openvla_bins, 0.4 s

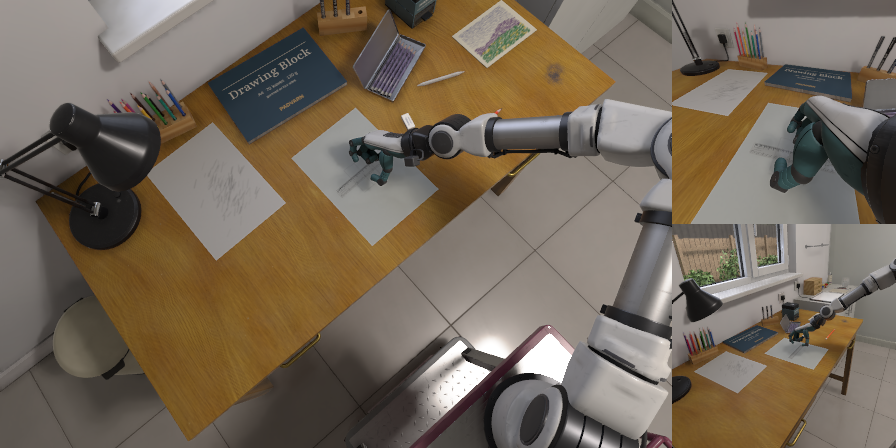R 62 -121 1014, -37 59 71, -65 -72 26, 29, tips 15 16 107, 16 77 108, 6 43 74, -10 40 66. Camera 981, -5 -30 -95

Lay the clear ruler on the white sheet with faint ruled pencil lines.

136 137 93 109 107 136 78 128 128 128 128 128 128 128 128 128 128 128 128
